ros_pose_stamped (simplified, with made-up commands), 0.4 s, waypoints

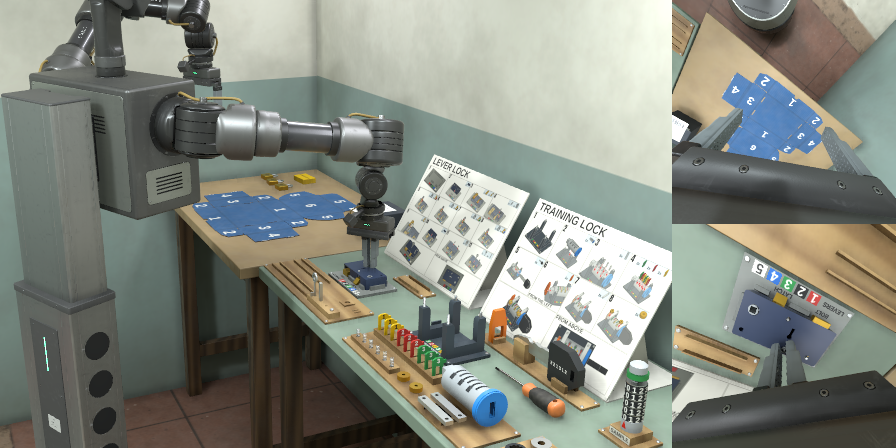R 541 -330 849, 0 0 -100, -24 97 0, 8. L 561 292 1160, 0 0 -100, 0 100 0, 110. Base. Camera -1047 -1542 1609, 73 61 -31, 64 -77 0
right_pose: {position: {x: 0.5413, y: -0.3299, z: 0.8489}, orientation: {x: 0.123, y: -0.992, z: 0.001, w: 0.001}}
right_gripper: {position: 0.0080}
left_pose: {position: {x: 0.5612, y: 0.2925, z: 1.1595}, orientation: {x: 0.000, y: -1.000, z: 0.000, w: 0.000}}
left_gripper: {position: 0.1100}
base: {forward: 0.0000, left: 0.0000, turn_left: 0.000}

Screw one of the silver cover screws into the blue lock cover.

right_pose: {position: {x: 0.5426, y: -0.3293, z: 0.8496}, orientation: {x: -0.180, y: -0.984, z: 0.000, w: 0.000}}
right_gripper: {position: 0.0000}
left_pose: {position: {x: 0.5614, y: 0.2927, z: 1.1586}, orientation: {x: 0.000, y: -1.000, z: 0.000, w: 0.000}}
base: {forward: 0.0001, left: 0.0000, turn_left: 0.000}
